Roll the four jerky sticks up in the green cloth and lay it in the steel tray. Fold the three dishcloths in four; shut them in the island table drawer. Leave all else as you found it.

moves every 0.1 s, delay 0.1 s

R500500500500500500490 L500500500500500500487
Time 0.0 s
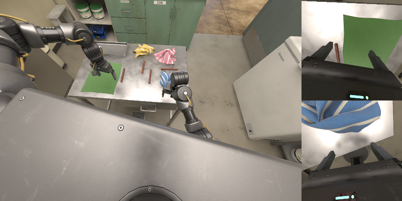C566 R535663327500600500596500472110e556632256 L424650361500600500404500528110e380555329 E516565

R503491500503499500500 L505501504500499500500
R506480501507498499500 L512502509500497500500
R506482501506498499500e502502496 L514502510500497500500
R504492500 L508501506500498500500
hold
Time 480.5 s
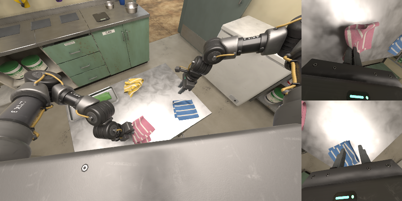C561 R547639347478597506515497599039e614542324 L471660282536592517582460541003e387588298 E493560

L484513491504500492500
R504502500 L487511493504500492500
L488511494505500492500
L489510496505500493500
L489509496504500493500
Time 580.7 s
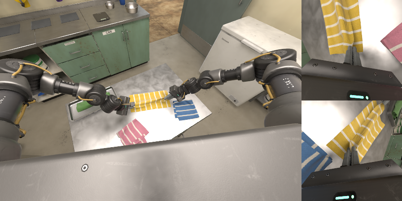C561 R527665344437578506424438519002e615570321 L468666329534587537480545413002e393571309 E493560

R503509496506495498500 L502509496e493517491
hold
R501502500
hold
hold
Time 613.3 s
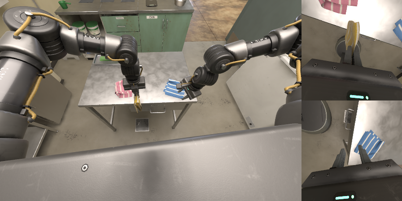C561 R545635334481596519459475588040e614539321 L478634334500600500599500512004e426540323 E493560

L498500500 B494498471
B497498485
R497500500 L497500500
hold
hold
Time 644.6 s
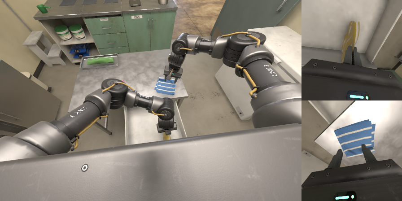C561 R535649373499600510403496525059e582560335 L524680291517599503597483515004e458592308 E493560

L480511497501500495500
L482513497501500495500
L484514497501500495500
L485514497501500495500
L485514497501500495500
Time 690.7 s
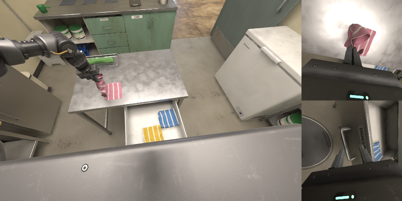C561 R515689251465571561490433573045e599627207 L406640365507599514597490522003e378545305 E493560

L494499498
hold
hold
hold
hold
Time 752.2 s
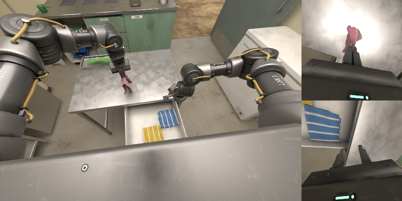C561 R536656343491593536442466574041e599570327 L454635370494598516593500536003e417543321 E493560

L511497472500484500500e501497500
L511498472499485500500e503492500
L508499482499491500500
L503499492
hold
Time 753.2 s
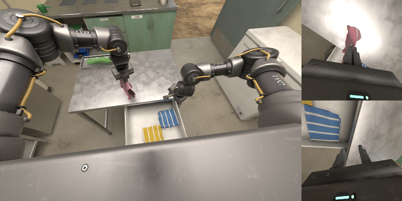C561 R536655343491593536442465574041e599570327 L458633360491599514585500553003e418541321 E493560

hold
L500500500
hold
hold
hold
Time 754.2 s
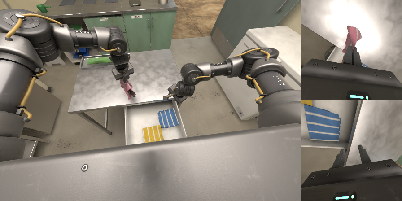C561 R536655343491593536442466574041e599570327 L458633360491599514585500553003e418541321 E493560

hold
hold
hold
hold
hold
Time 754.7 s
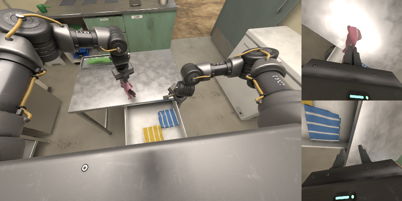C561 R536655343491593536442466574041e599570327 L458633360491599514585500553003e418541321 E493560

hold
hold
hold
hold
hold
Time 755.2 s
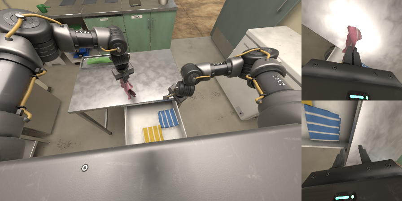C561 R536655343491593536442466574041e599570327 L458633360491599514585500553003e418541321 E493560

hold
hold
L502500494501495500500
L505500489503490500500e502495500
L506500486503487500500e504491500
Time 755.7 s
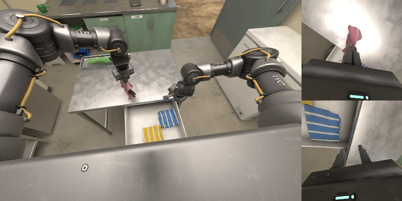C561 R536655343491593536442466574041e600570327 L459634357490598515581499559003e418540321 E493560

L506499486503487500500
L506500486503487499500
L506500486503488499500e504495500
L505501487502488499500e508490500
L505500486502488500500
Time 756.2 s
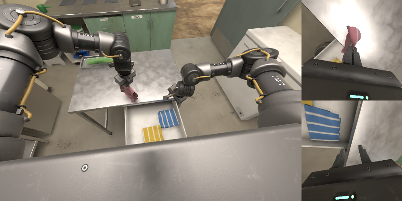C561 R536655343491593536442466574041e600570327 L462633351487598518566495575003e421537321 E493560

L506500486502487500500
L506500487503487500500e509497501
L505501487503488499500e513493501
L505501488503488499500e511492500
L505501488503488500500
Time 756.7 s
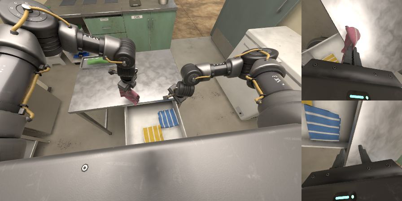C561 R536656343491593536442466574041e599570327 L465635344484597520548490587003e426535321 E493560

L505501487503488500500e512497500
L505501487503488499500e513493500
L505502487504488498500e511495500
L506502486504488498500
L506503486504489498500
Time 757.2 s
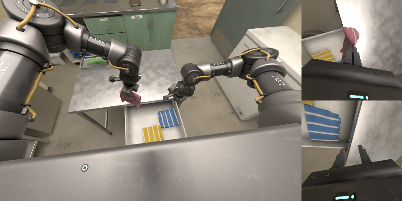C561 R536655343491593536442465574041e599570327 L467635337482596522529484594003e431533321 E493560

L506504486504489498500
L506505486504489498500e514500500
L506505487504489498500e518495499
L505505487504489498500e517497499
L504506489505488498500
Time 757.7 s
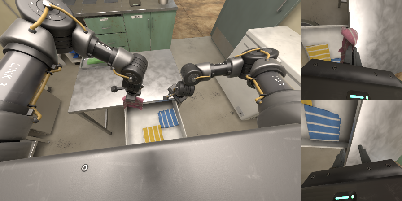C561 R536655343491593536442466574041e599570327 L470637331480595526510476597003e438533321 E493560

L503508491505488498500
L502509494504489498500
L501509496504490498500
L501511498505493499500
L500513500505496499500
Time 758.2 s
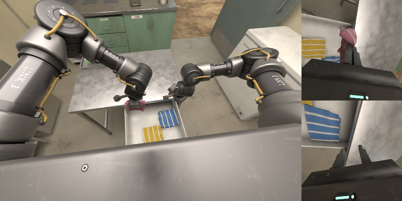C561 R536655343491593536442466574041e599570327 L471642328478593529492468594003e443539322 E493560

L500517501505498500500
L500521502505498500500
L500525502505498500500
L499527502505498499500
L500529502505499499500
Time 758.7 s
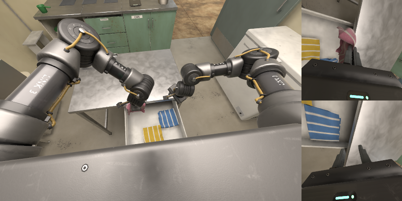C561 R536655343491593536442466574041e599570327 L471653329478590536488460591003e447549321 E493560

L499529503505499500500
L499519502504499500500
hold
hold
hold
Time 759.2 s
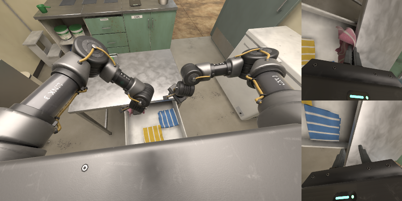C561 R536655343491593536442466574041e599570327 L471661329477589541487456589003e449557321 E493560

hold
L500500500
hold
hold
hold
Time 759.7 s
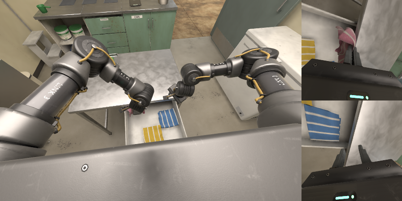C561 R536655343491593536442466574041e599570327 L471661329477589541487456589003e449557321 E493560

hold
hold
hold
hold
L498508507502500500500
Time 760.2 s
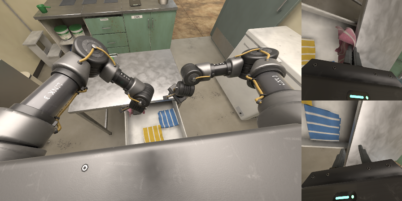C561 R536655343491593536442466574041e599570327 L471661329477589541487456589003e449557321 E493560

L497516514503500501500
L497521516504500501500e494525497
L498520513504500500500e491528496
L498519508504500500500e493525496
L499517505504500500500
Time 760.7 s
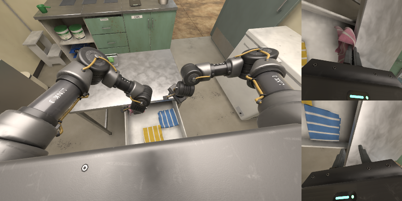C561 R536656343491593536442466574041e599570327 L470671336476586545487451586003e446568319 E493560

L500516502504500500500e499520495
L500515500503500500500e496523494
L500514495e497521494
L501513489
L502512483
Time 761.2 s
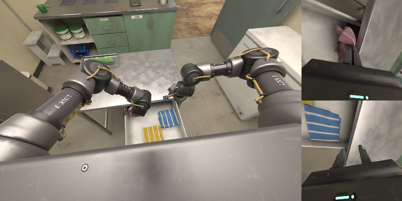C561 R536655343491593536442466574041e600570327 L470678334476584549488448584003e446577317 E493560

L503513479499500500500
L503512480
L503513483499500500500
L502513486
L502513487499499500500
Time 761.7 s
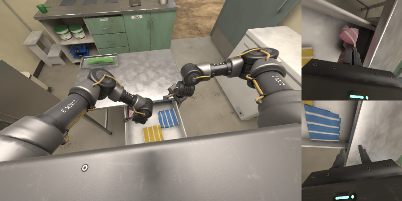C561 R536655343491593536442466574041e599570327 L472685325476585547488449585003e448585313 E493560

L502513487
L502514486499500500500e496519491
L502515487
L501517487499500499500
L502518487498500499500e497518490
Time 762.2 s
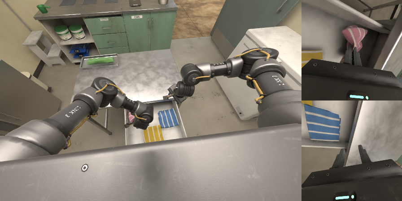C561 R536656343491593536442466574041e599570327 L473693319476586546487450586003e448593309 E493560

L502518487e493520489
L502517488498500500500e495519489
L502516489e495517490
L502514490e495516490
L501512491e495514491
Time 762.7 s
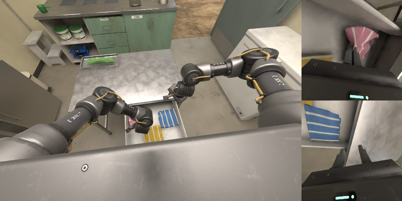C561 R536655343491593536442466574041e599570327 L473701313476587543487453587003e446602304 E493560

L501510493e496511492
L501509494e496510493
hold
L500502498
hold
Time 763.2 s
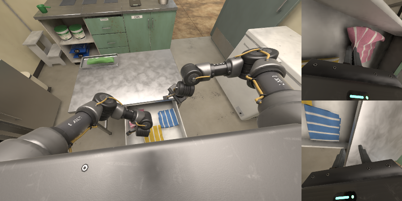C561 R536655343491593536442466574041e599570327 L474705310477587544487453587003e444607301 E493560

hold
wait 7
L499492504498500499500
L498483508496500499500
L498478511495500499500
L499478510495500499500
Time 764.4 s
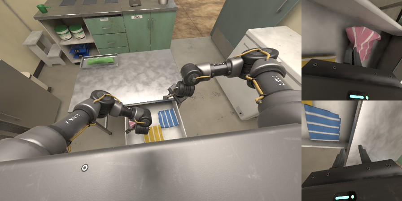C561 R536655343491593536442465574041e599570327 L473699313478589540487457589003e441602304 E493560

L499478509495500499500
L499477508495500499500e497476515
L500476506494503500500e502469518
L500473505494505501500e504465519
L500471505493506502500e503465517
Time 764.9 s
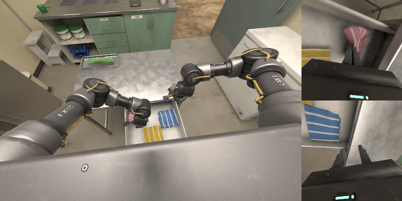C561 R536656343491593536442466574041e599570327 L473687317480592532490465593003e440589312 E493560

L500470505493506502500e503462516
L500471505493506501500e503460515
L500474504494507501500e500466512
L500479502493507501500
L500484501494507501500
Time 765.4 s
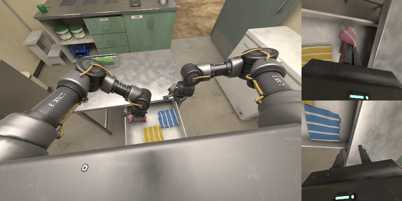C561 R536655343491593536442465574041e599570327 L473673319481595524502476597003e440573319 E493560

L500489501495510502500
L500493501497514502500
L500496500498516502500
L500496501499516502500
L500496501498516502500
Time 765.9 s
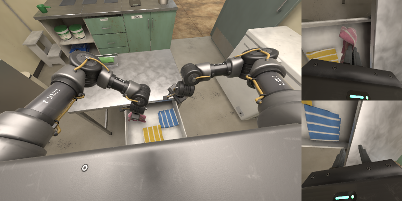C561 R536655343491593536442465574041e599570327 L473670319483596523525482595003e439568320 E493560

L500496500498516502500
L500497500498517502500
L500497501499517502500
L500497501499516502500
L500497500499516502500
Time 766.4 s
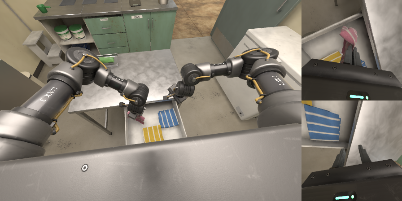C561 R536655343491593536442466574041e599570327 L473668319486596525552486584003e438566321 E493560

L501497500498516502500
L501497500498517502500
L500498500498517502500
L499498500499516502500
L499498500499516502500
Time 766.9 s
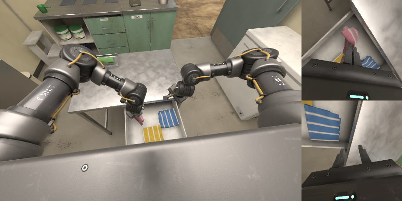C561 R536655343491593536442466574041e599570327 L474667320490596525574490567003e436563321 E493560

L500498500498516502500
L500499500498517502500
L500499500498517502500
L500499499499516502500
L500499500499516502500
